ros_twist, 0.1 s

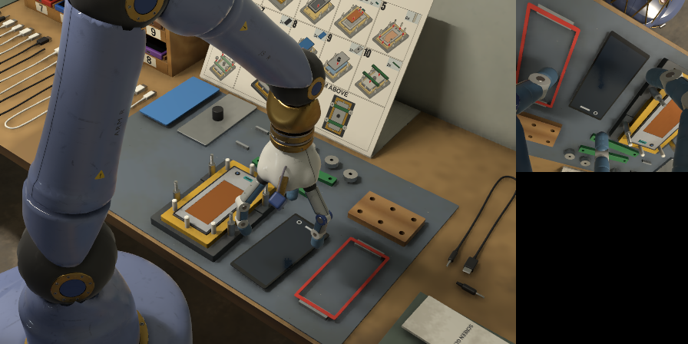R 386 -76 93, -1 0 -100, 6 100 0, 105, tips 0 -61 147, 52 30 147, -52 30 147. Base. Camera -268 -530 865, 60 47 -65, 63 -78 2

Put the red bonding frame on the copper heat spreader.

twist: {linear: {x: 0.068, y: -0.180, z: -0.036}, angular: {x: 0.08, y: -0.03, z: 0.16}}
gripper: {position: 0.106}
thumb: {thumb_x: 0.000, thumb_y: 0.000, thumb_z: 0.000}
index: {index_x: 0.000, index_y: 0.000, index_z: 0.000}
middle: {middle_x: 0.000, middle_y: 0.000, middle_z: 0.000}
cmd_vel: {linear: {x: 0.000, y: 0.000}, angular: {z: 0.00}}
